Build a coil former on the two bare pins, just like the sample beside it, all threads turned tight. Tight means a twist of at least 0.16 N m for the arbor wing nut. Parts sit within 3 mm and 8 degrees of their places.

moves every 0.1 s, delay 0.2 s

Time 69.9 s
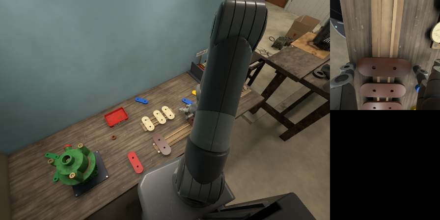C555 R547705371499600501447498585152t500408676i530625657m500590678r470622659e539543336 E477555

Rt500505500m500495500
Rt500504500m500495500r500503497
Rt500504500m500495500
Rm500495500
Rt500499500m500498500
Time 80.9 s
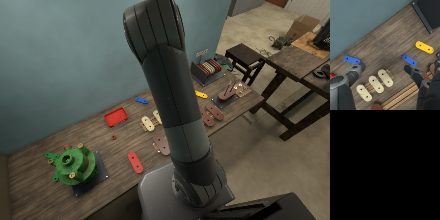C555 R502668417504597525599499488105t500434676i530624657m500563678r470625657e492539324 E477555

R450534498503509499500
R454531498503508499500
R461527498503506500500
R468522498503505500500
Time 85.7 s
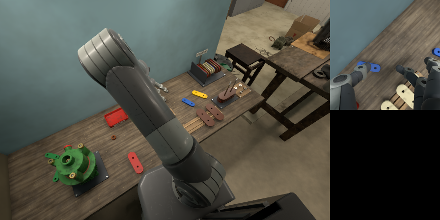C555 R478685418509594533597499475066t500450676i530610668m500539676r470610668e471552325 E477555

R497501500500500499500t500505493m500496493
Rt500505492m500496492
R501500500t500504493m500496494
Rt500503494m500496497
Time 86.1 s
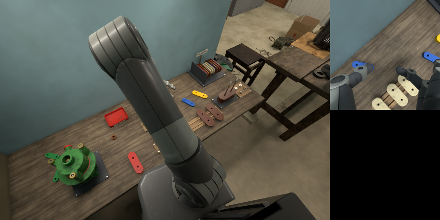C555 R484682418509594533598499478059t500456670i530624657m500538666r470624657e476548324 E477555

R500500500t500502495m500495499
Rt500502496
Rt500502496m500494499
Rt500503498m500495500
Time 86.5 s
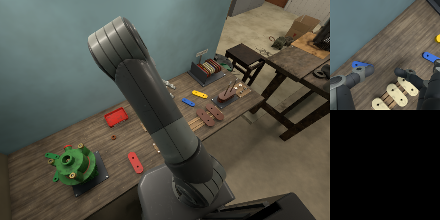C555 R484682418509594533598499478048t500461662i530624657m500533661r470624657e476548324 E477555

Rt500504499m500495500
Rt500504500m500495500
Rm500495500
Rt500505500m500495500
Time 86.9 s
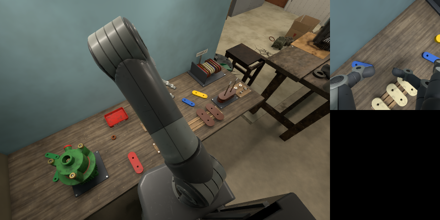C555 R484682418509594533598499478039t500464658i530624657m500527660r470624657e476548324 E477555

Rt500506500m500495500
Rm500495500
Rt500505500m500495500
Rt500504500m500495500
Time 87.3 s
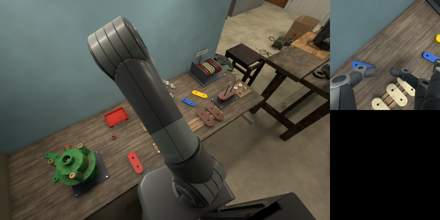C555 R484682418509594533598499478029t500469658i530624657m500521660r470624657e476548324 E477555

Rt500504500m500495500
Rt500505500m500495500
Rt500505500m500495500
Rt500505500m500495500
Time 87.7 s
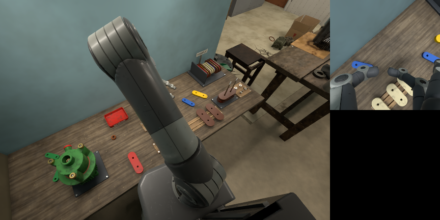C555 R484682418509594533598499478019t500474658i530624657m500516660r470624657e476548324 E477555

Rt500505500m500495500
Rt500505500m500495500
Rt500505499
R498501500t500500499m500509500
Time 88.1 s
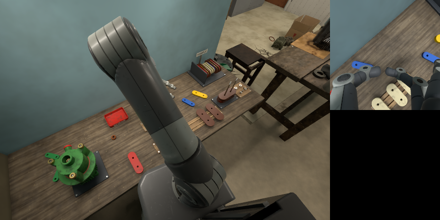C555 R484682418509594533598499478008t500479659i530624657m500510660r470624657e476548324 E477555

R489507499500502500500t500490500m500519500
R478514498500504500500t500482500m500526500
R469519497500506500500t500480507m500528512
R465522496500507500500t500475516m500524516
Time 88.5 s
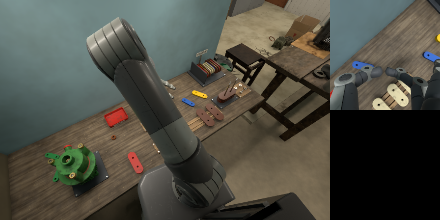C555 R481683418509594533597499477011t500480658i530624657m500515660r470624657e473549324 E477555

R468520496500506500500t500474516m500527515
R473517497500505500500t500471511m500522507
R481512498501504500500m500517503
R488507498
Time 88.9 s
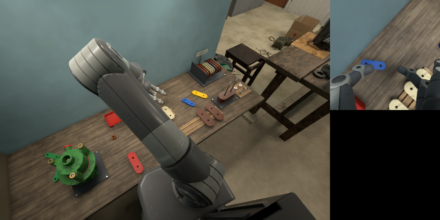C555 R468692416512594531595499468070t500454671i530624657m500547675r470624657e461560322 E477555

R494503499t500495500
hold
Rm500501500
hold
